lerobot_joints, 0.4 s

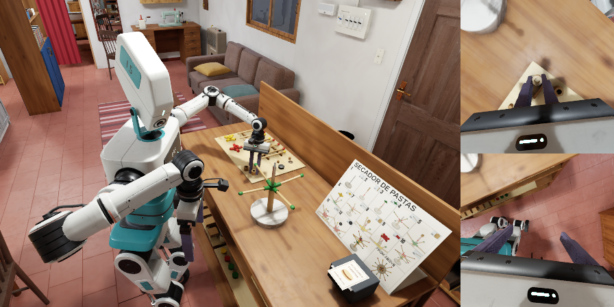R joints 0 116 31 122 -51 99 -137, 295 -327 290, 0 0 -100, 0 -100 0, 128. L joints 106 62 -120 95 109 -70 -77, 457 324 44, -4 -21 -98, -97 23 -1, 23. Torso joints 378. Base. Camera 449 -853 949, -8 82 -56, 99 11 1
{"right_j1.pos": -0.2, "right_j2.pos": 116.2, "right_j3.pos": 31.4, "right_j4.pos": 121.8, "right_j5.pos": -51.1, "right_j6.pos": 99.3, "right_j7.pos": -137.4, "right_grip.pos": 100, "left_j1.pos": 106.2, "left_j2.pos": 61.8, "left_j3.pos": -119.9, "left_j4.pos": 95.0, "left_j5.pos": 108.7, "left_j6.pos": -70.4, "left_j7.pos": -76.9, "left_grip.pos": 18, "t1.pos": 377.8, "forward.pos": 0.0, "left.pos": 0.0, "turn_left.pos": 0.0}

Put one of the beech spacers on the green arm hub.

{"right_j1.pos": -0.2, "right_j2.pos": 116.2, "right_j3.pos": 31.4, "right_j4.pos": 121.8, "right_j5.pos": -51.0, "right_j6.pos": 99.3, "right_j7.pos": -137.4, "right_grip.pos": 100, "left_j1.pos": 114.9, "left_j2.pos": 55.1, "left_j3.pos": -115.9, "left_j4.pos": 94.8, "left_j5.pos": 114.5, "left_j6.pos": -78.8, "left_j7.pos": -66.4, "left_grip.pos": 0, "t1.pos": 377.6, "forward.pos": 0.0, "left.pos": 0.0, "turn_left.pos": 0.0}
